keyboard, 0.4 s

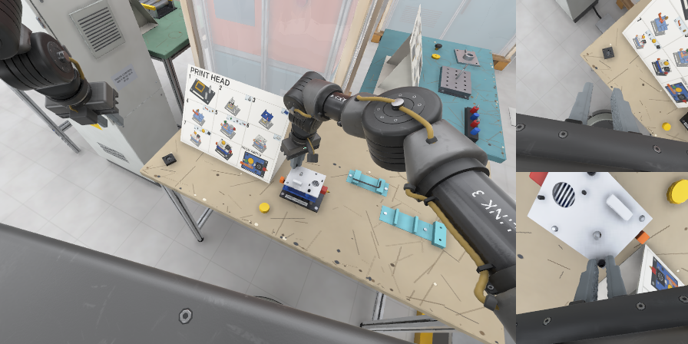R 128 617 465, 0 100 0, -90 0 -44, 12. L -353 384 418, -6 92 38, 99 0 15, 27. Base. Head 14 55. Camera 1579, 0 82 57, 100 0 0

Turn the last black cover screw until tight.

R> r1 s2 q46
